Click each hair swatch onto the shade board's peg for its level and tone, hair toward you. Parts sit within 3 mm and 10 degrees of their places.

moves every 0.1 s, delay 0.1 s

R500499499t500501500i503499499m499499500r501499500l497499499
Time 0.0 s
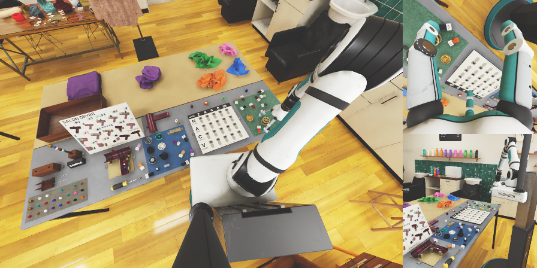C564 R611681362500600500401500489158t500410647i585472647m553573647r447573647l415472647e573539312

Rt500506501i516495491m496494501r504494501l484495491
Rt500528507i517495490m487482506r513482506l483495490
Rt500536507i516495490m487482505r513482505l484495490
Rt500536504i514495489m487482503r513482503l486495489
Rt500523500i511496491m487482502r513482502l489496491
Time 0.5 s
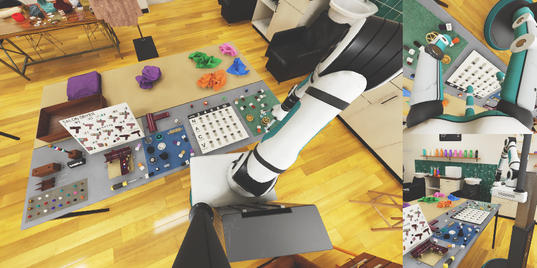C564 R611681362500600500401500489118t500440654i603467637m541557652r459557652l397467637e573539312

Rt500514498m487482500r513482500
Rt500510498m487482499r513482499
Rt500509497m487482497r513482497
Rt500511494m490486496r510486496
Rm493490496r507490496
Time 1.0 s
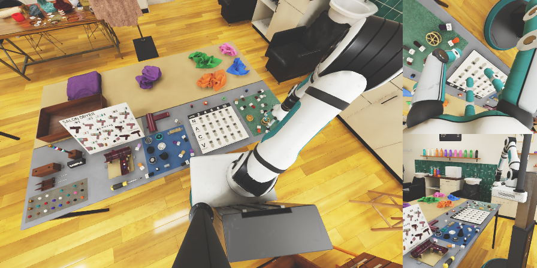C564 R611681362500600500401500489060t500463651i612464629m523531651r477531651l388464629e573539312

Rm496494497r504494497
Rm498497498r502497498
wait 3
R499499498
hold
hold
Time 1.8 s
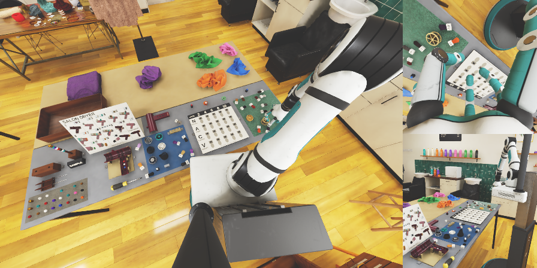C564 R611681362500600500401500489042t500470646i612464629m517523647r483523647l388464629e572539312

R500500500
R502506505500501500500
R503515512500502500500
R505527520500503500500
R508537526501504500500
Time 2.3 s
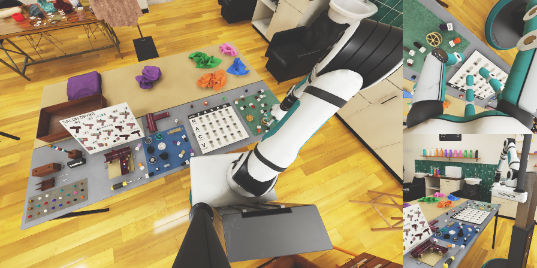C564 R612686366500600500400500491042t500470646i612464629m517523647r483523647l388464629e574541315

R509547530501504500500
R509553531501505500500
R508557529500505500500
R507558526501504499500
R505551520501503499500
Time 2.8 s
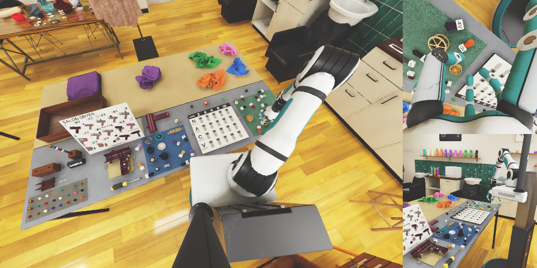C564 R616711381499600499400499499042t500470646i612464629m517523647r483523647l388464629e584563334

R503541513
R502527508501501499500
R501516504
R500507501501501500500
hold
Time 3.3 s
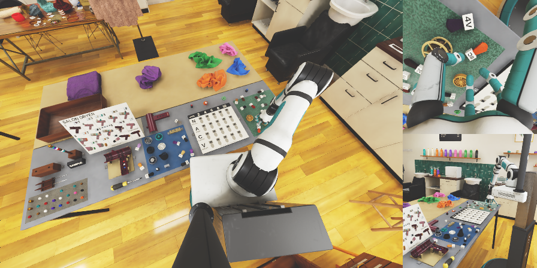C564 R618731388500600500400500502042t500470646i612464629m517523647r483523647l388464629e588581342

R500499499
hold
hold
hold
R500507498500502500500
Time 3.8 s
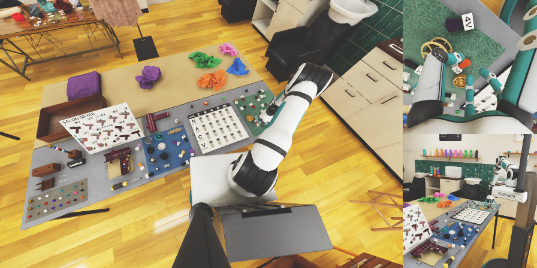C564 R618731388500600500400500503042t500470646i612464629m517523647r483523647l388464629e589582342

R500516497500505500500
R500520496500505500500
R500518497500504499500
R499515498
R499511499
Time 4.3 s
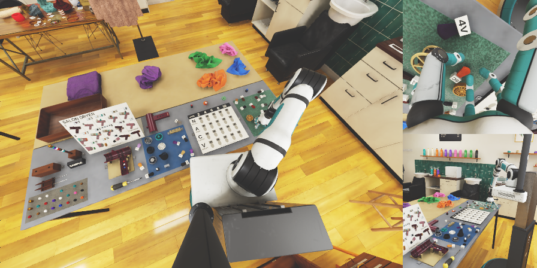C564 R618740387500600500401500510042t500470646i612464629m517523647r483523647l388464629e590588344

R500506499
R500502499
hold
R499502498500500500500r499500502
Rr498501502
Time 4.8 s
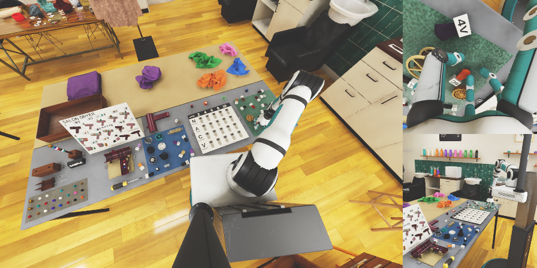C564 R619742387500600500401500510042t500470646i612464629m517523647r484523646l388464629e590591345

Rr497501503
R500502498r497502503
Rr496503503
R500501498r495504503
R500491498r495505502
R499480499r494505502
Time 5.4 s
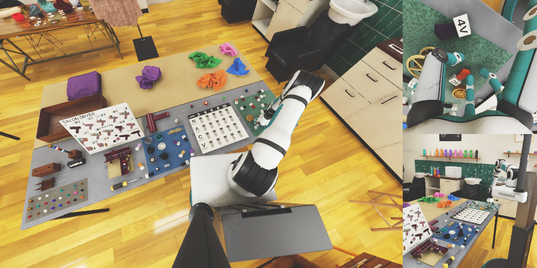C564 R619742387500600501401500510043t500470646i612464629m517523647r483523648l388464629e591591345

R500473505r499501499
R500475509r503498498
R500485506r504497498
R500494502
hold
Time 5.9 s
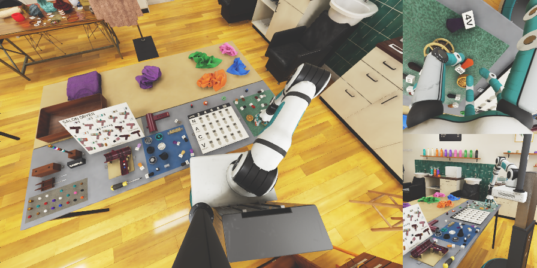C564 R619732390500600500401500510044t500470646i612464629m517523647r482525647l388464629e588583343

hold
Rr501499500
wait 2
R491495499500503500500
R481491500500506500500
R467491501500510500500
R454494502500514500500
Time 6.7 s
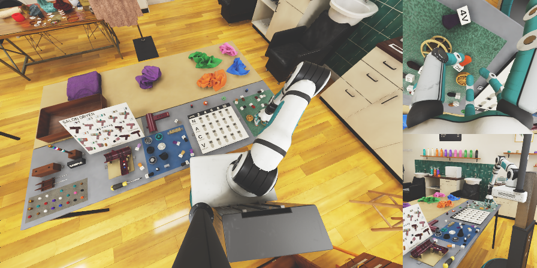C564 R615730390500600500401500514042t500470646i612464629m517523647r483523647l388464629e586581343

R443497502500517500500
R436498502500519500500
R434499502500521500500
R434499503500521501500
R434499503500521501500
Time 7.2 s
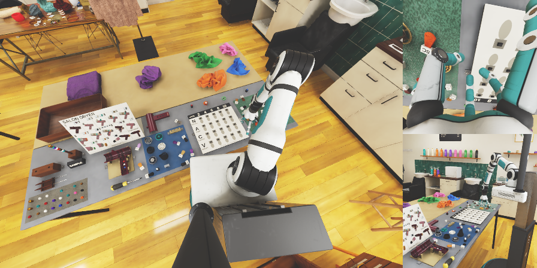C564 R585729392501600500411501545042t500470646i612464629m517523647r483523647l388464629e569575348

R434499503500521501500
R434499502500521501500
R435500503500521500500
R435500503500521500500
R434499503500521501500
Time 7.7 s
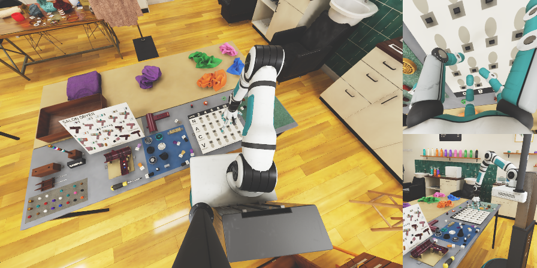C564 R549729393501600500435501576042t500470646i612464629m517523647r483523647l388464629e547573352

R434499503501521501500
R435499503501521501500
R435499503500521501500
R435499503500521501500
R436499503500521501500
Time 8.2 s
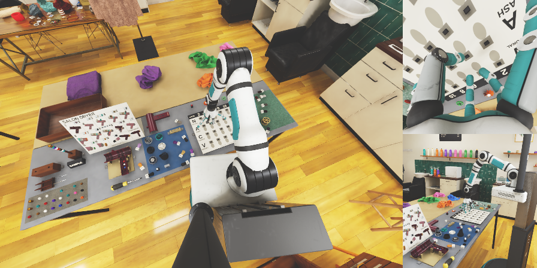C564 R513729395501600500469500595042t500470646i612464629m517523647r483523647l388464629e524575351

R436499503500521501500
R435499503500521501500
R435500502500520501500
R436500503500520501500
R438500503500520501500
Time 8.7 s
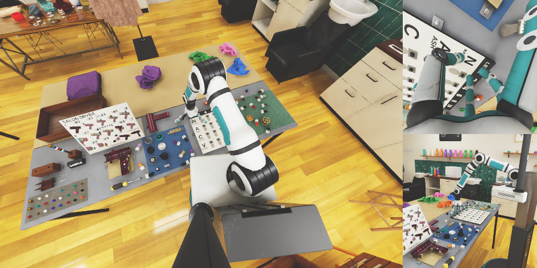C564 R478729397501600499508500600042t500470646i612464629m517523647r483523647l388464629e505582346

R446501502501518501500
R458503501501514501500
R473505501500509501500
R485505501500505501500
R494503500
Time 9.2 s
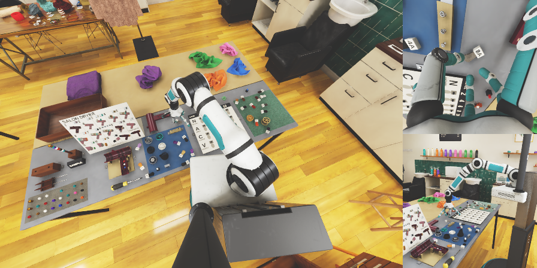C564 R452731398501600500536500593042t500470646i612464629m517523647r483523647l388464629e493593343

hold
hold
hold
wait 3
R503498499
hold
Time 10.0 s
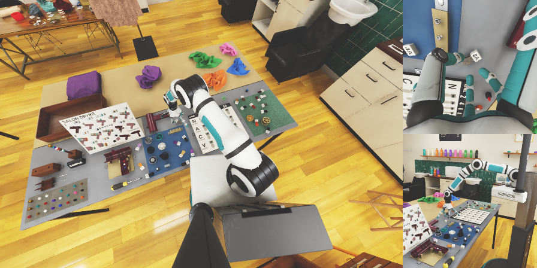C564 R450732398500600500538500593042t500470646i612464629m517523647r483523647l388464629e492594342

hold
hold
R500508504500497500500
R499517508500494500500
R499521507500495500500
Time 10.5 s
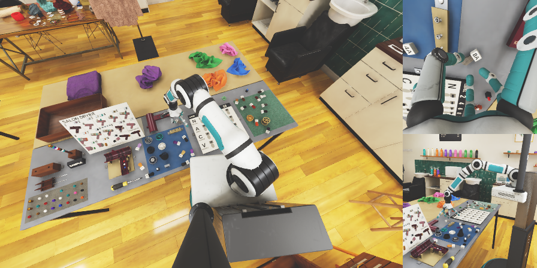C564 R450733399500600500536500593042t500470646i612464629m517523647r483523647l388464629e492596343

R499519505501496500500
R500515501
R500510499
R500505499
R501502500
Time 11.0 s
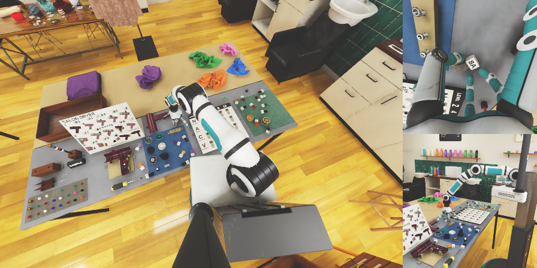C564 R449743401501600500530500595042t500470646i612464629m517523647r483523647l388464629e492606344

hold
hold
hold
R500499499
R499500499
hold
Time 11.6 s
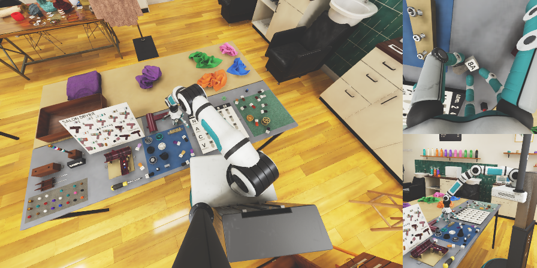C564 R449744402500600500530500595042t500470646i612464629m517523647r483523647l388464629e492607344

R500499499
hold
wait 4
Rt500513503m494493501r505492501
Rt500518499m491488496r509488496
Rt500521496m491487495r509487494
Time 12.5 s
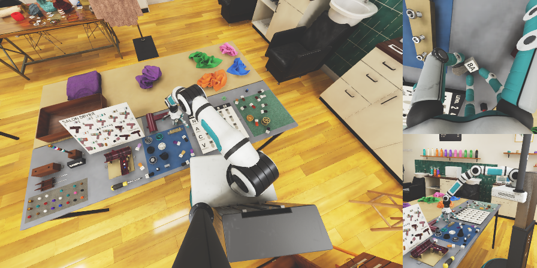C564 R449744402500600500530500595039t500472647i612464629m516522647r484522647l388464629e491608344

Rt500527487m490485491r511485491
Rt500527487m490484490r510485490
Rt500527486r509484489
Rt500527485
Rm491482489
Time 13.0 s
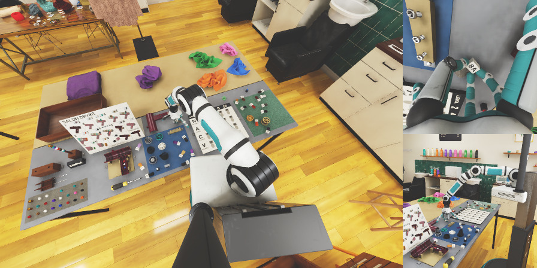C564 R449744402500600500530500595022t500484649i612464629m511520647r491516645l388464629e491608344

hold
Rr508482488
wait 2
R501493499
R501486499
R503478499
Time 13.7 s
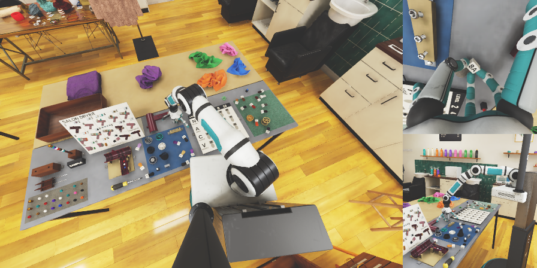C564 R449742402500600500530500595022t500485649i612464629m511520647r491516646l388464629e491607344

R506471499500502500500
R517466499499505500500
R530466499499508500500
R546475500500511500500
R557486501499514500500
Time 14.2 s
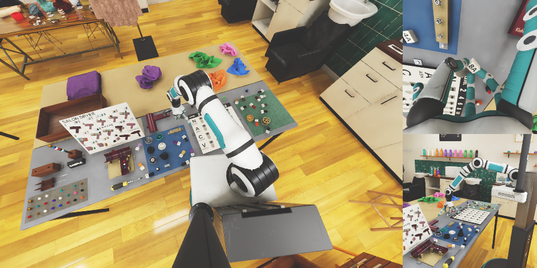C564 R458727402500600500539500592022t500485649i612464629m511520647r491516646l388464629e496591344

R562494501499516500500
R562497500499517500500
R562499500499517500500
R562499500500516499500
R563499500500516499500
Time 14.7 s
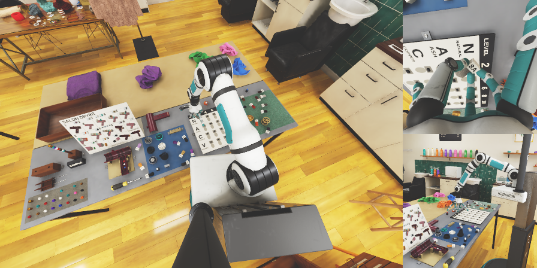C564 R490725403499600499565502576022t500485649i612464629m511520647r491516646l388464629e512579348

R563499500500516500500
R563499500499517500500
R562499501499517500500
R562499500500516500500
R561499500500515499500
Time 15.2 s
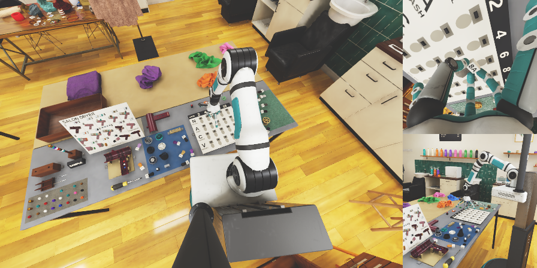C564 R524725403498600498585503553022t500485649i612464629m511520647r491516646l388464629e531575352

R552499500500514499500
R541499500500511500500
R528499500500507500500
R518499500500504499500
R508500499500502499500
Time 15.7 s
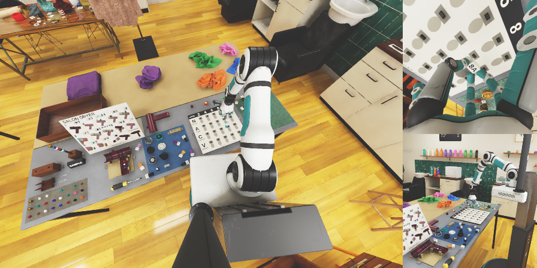C564 R546725404498600498594503534022t500485649i612464629m511520647r491516646l388464629e545574353

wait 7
R500499499
hold
hold
hold
R501506500
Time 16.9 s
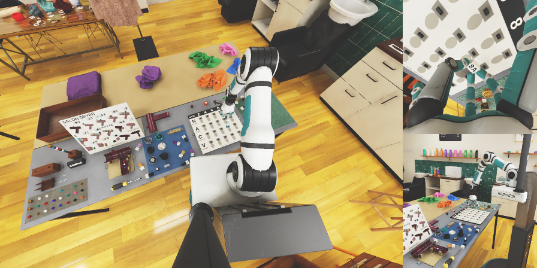C564 R547725404499600498594502534022t500485649i612464629m511520647r491516646l388464629e546574353

R502512500
R502514500500501501500
R501512500
R501508499
R501503500
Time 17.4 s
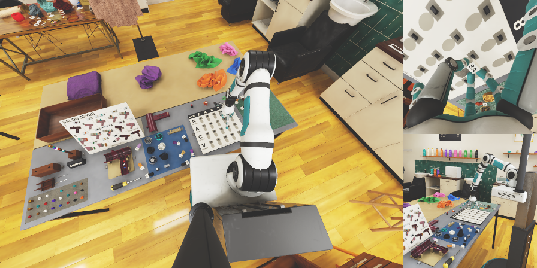C564 R547731404498600498594503533022t500485649i612464629m511520647r491516646l388464629e547579355

hold
R501500499
hold
hold
hold
R500506499
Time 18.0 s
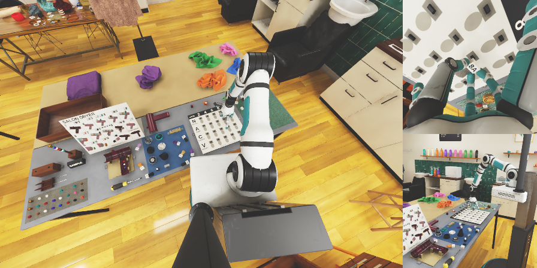C564 R548732404498600498594503533022t500485649i612464629m511520647r491516646l388464629e547580355

R501512499
R501513499
R501510499
R501508499
R501506499
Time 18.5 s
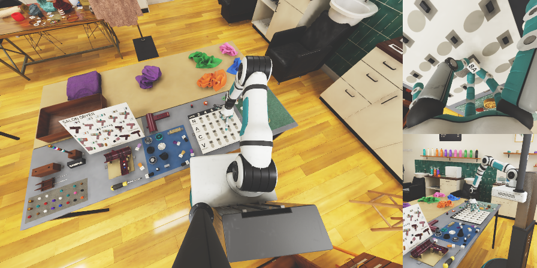C564 R548738404498600498594503533022t500485649i612464629m511520647r491516646l388464629e547585357

R500505499
R500505499
R500507499
R501509499
R501513499
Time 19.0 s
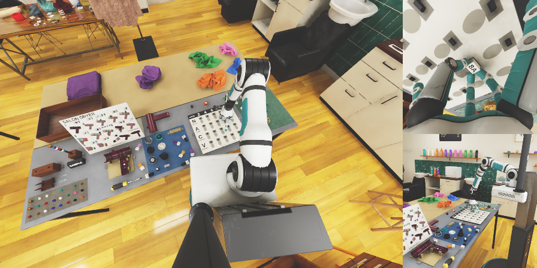C564 R548741405498600498594503533022t500485649i612464629m511520647r491516645l388464629e547587358

R500516499
R500516498
R500515498
R501509499
R501503499
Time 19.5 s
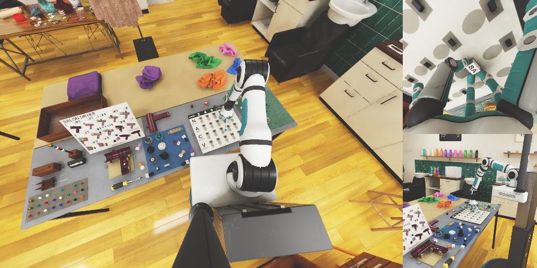C564 R548741406498600499594503533022t500485649i612464629m511520646r491517644l388464629e547589360

R500499498
R501497498
R501497499
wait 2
Rt500498497m504506500r495507499
Rt500488498m506508500
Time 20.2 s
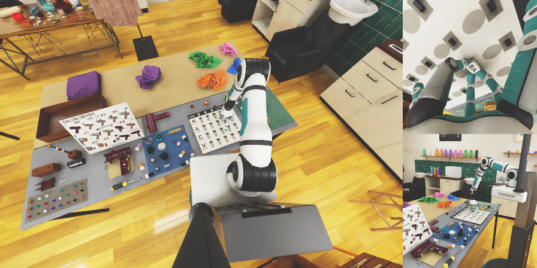C564 R548741404498600498594503533022t500485649i612464629m511520646r491517645l388464629e547587358

Rt500488498m505507499r495507499
Rt500488497r494509500
Rt500487499m501499500r496504502
R500499499t500493501m500497501r497500503
Rt500498502m500496501
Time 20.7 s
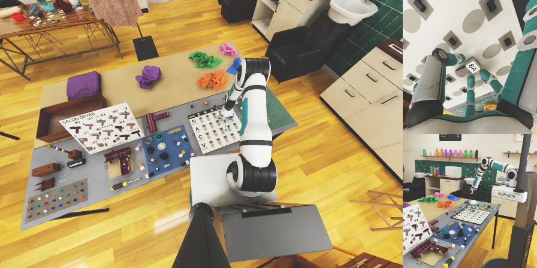C564 R548740404498600498594503533045t500470645i612464629m516527646r484526644l388464629e547587358

Rt500503501
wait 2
Rt500501500
Rm501500500r500499500
R501498499
R501493499
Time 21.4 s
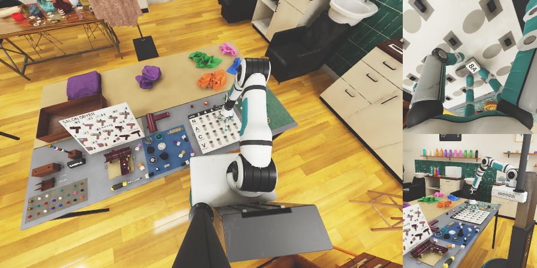C564 R548740404498600498594503533043t500469647i612464629m516523647r483524646l388464629e547587358

R500487499
R500478499
R497472496500498500500
R484473489500489500500
R469479480500480500500
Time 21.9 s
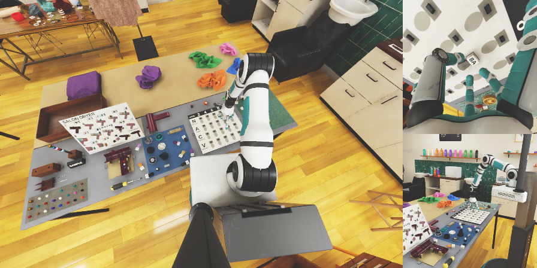C564 R547732404498600498594503534043t500469647i612464629m517523647r483523646l388464629e547580355

R456488472500473500500
R449496467500468500500
R446499465500466500500
R446499466500466500500
R446499465500466500500
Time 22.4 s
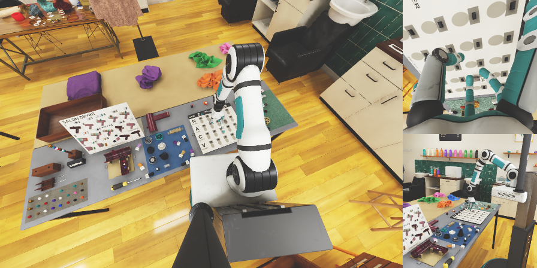C564 R527726391499600498570502571043t500469647i612464629m517523647r483523646l388464629e531570349

R447499465500466501500
R447499465500466501500
R447500465500466500500
R447499466500466500500
R447499466500466501500
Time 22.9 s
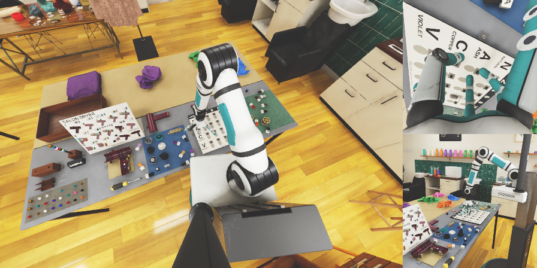C564 R495726371501600499506501600043t500469647i612464629m517523647r483523646l388464629e510567341

R447499465499466501500
R447499465499467501500
R447499466500467501500
R447499466500466501500
R447499465500466501500
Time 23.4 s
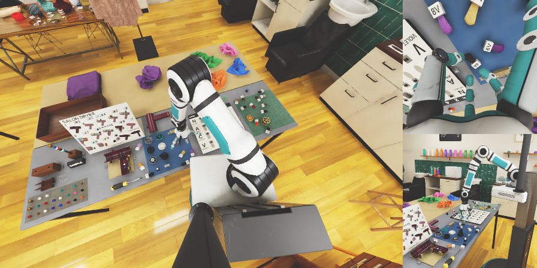C564 R466726352502600499445502584043t500469647i612464629m517523647r483523646l388464629e490568327

R447499465500466501500
R447499465500466501500
R447499466499466501500
R447499466499467501500
R447499466500467501500
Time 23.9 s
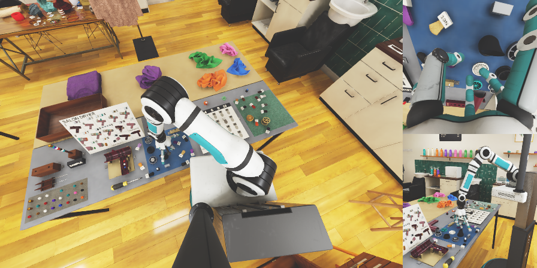C564 R436726334502600500406501533043t500469647i612464629m517523647r483523646l388464629e476572312

R447499465500466501500
R447498465499466501500
R447499466499466501500
R449501467500467501500
R457505472500472501500
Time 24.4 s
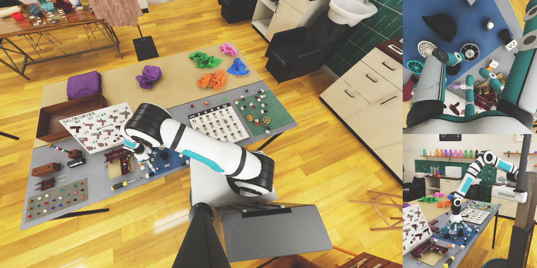C564 R407726315501600500404501470043t500469647i612464629m517523647r483523646l388464629e465581298

R468510479499479501500
R482512488499488501500
R493512495500495501500
R499507498
hold
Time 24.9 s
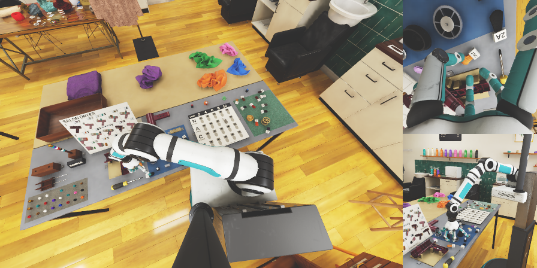C564 R392731306500600500420500440043t500469647i612464629m517523647r483523646l388464629e460593292

hold
hold
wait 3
R502499501
hold
hold
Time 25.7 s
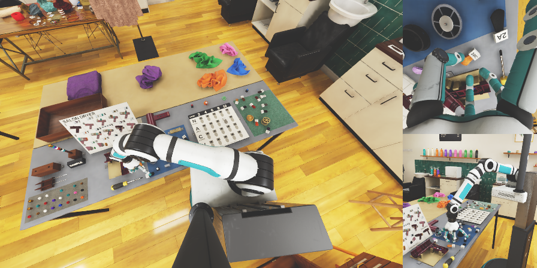C564 R392732306500600500420500441043t500469647i612464629m517523647r483523646l388464629e460593292

hold
R502507496500495500500
R503516494500491500500
R503520495500492500500
R502519497500495500500
R503515498
